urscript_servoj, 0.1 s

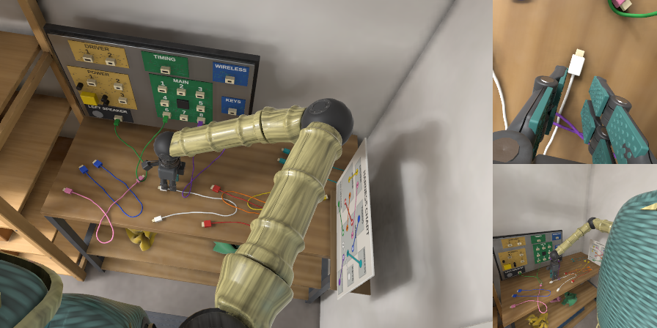R joints 93 42 54 109 -100 -53 -2, 662 -168 814, 3 7 -100, 94 -33 1, 28. Torso joints 761. Camera 33 -214 1954, 49 -17 -85, -21 -98 8
servoj([1.6162, 0.7294, 0.9458, 1.8952, -1.7516, -0.9171, -0.0276])
rq_move(191)
set_torso([0.761])

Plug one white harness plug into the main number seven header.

servoj([1.5786, 0.7261, 0.9420, 1.8802, -1.7853, -0.8827, -0.0379])
rq_move(196)
set_torso([0.767])
